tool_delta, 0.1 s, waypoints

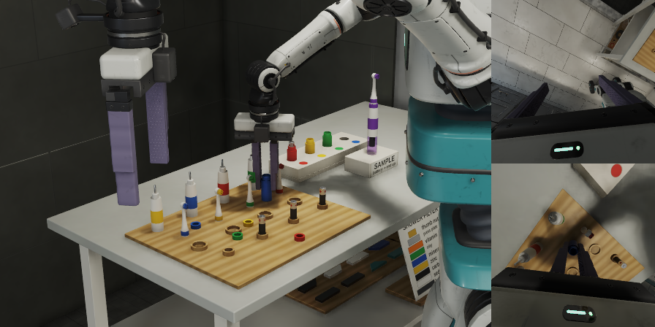R 31 719 1738, 2 100 7, 98 0 -20, 23. L -135 377 954, 0 100 0, 17 0 99, 128. Base. Camera 769, -1 36 93, 100 2 0

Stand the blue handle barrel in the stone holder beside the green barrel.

R505501464500499500477 L500500500 B500500500
